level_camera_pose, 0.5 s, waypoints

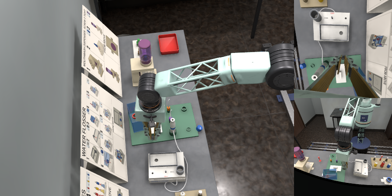R -68 1466 873, -1 100 0, -100 -1 9, 14. Camera 1546, -5 81 59, 100 6 0
R483867468499600500400499509014

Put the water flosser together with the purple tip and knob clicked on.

R486860444500600500401500514000
